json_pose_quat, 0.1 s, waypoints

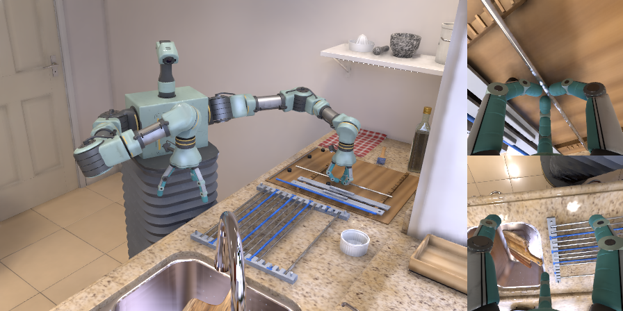R 428 -107 439, -1 0 -100, 22 97 0, 142, tips 0 -82 147, 71 41 147, -71 41 147. L 388 599 267, 0 0 -100, -39 92 0, 13, tips 0 16 133, 12 -7 133, -12 -7 133. Base. Camera 1557 -613 1128, -78 47 -42, 50 86 2
{"right": {"position": [0.428, -0.107, 0.439], "rotation": [0.003, -0.112, -0.994, 0.000], "gripper": 0.142, "thumb": [0.000, -0.082, 0.147], "index": [0.071, 0.041, 0.147], "middle": [-0.071, 0.041, 0.147]}, "left": {"position": [0.388, 0.599, 0.267], "rotation": [0.002, 0.199, -0.980, 0.002], "gripper": 0.013, "thumb": [0.000, 0.016, 0.133], "index": [0.012, -0.007, 0.133], "middle": [-0.012, -0.007, 0.133]}, "base": [0.000, 0.000, 0.000]}

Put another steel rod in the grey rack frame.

{"left": {"position": [0.388, 0.599, 0.268], "rotation": [0.003, 0.196, -0.981, 0.001], "gripper": 0.010, "thumb": [0.000, 0.017, 0.132], "index": [0.010, -0.006, 0.133], "middle": [-0.010, -0.006, 0.133]}}
